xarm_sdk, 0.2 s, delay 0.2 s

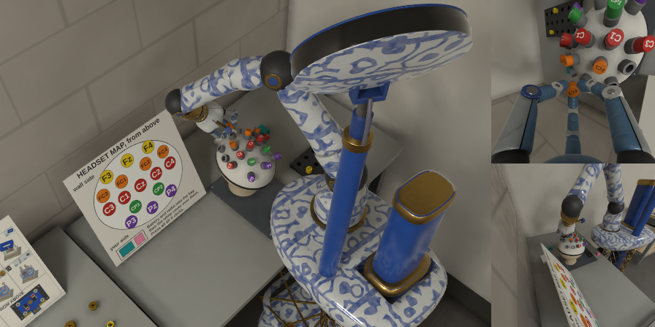R 467 83 1024, -2 -63 -78, 36 72 -59, 15, tips 0 -16 146, 13 8 146, -13 7 146. Base. Camera -493 748 2331, 49 -37 -79, -61 -79 -1
arm.set_servo_cartesian([466.6, 83.2, 1024.1, -143.0, 12.2, 162.6])
arm.set_gripper_position(90)
arm.move_thumb(0.0, -16.0, 145.7)
arm.move_index(13.2, 7.8, 146.1)
arm.move_middle(-13.3, 7.5, 145.8)
base.move(0.0, 0.0, 0.0)

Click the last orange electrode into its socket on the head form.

arm.set_servo_cartesian([434.0, 162.2, 989.4, -133.4, 14.2, 164.8])
arm.set_gripper_position(3)
arm.move_thumb(0.0, -4.9, 140.0)
arm.move_index(-1.8, -1.1, 137.8)
arm.move_middle(1.8, -1.6, 136.7)
base.move(-0.1, 0.1, 0.0)
